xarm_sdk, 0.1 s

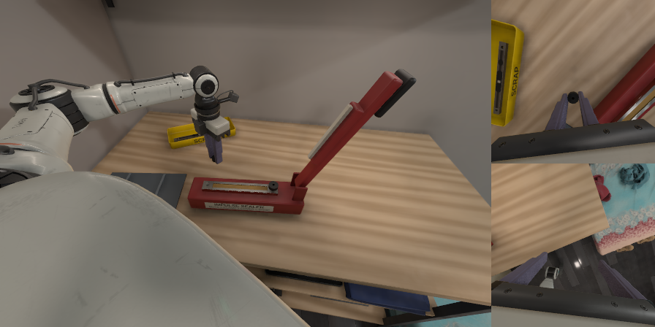R 518 -301 246, 0 0 -100, 0 -100 0, 128. L 427 435 64, 0 0 -100, -12 -99 -1, 26. Base. Head 40 46. Camera 132 52 518, 53 45 -72, 64 -77 0
right.set_servo_cartesian([518.1, -300.5, 245.7, -180.0, 0.0, 0.0])
right.set_gripper_position(850)
left.set_servo_cartesian([427.2, 435.5, 64.3, -179.7, -0.2, -6.8])
left.set_gripper_position(173)
base.move(0.0, 0.0, 0.0)
head.move(40.0, 45.8)

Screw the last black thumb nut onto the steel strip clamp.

left.set_servo_cartesian([408.0, 421.0, 100.9, -179.8, 0.1, -6.8])
left.set_gripper_position(121)
base.move(0.1, 0.0, 0.0)
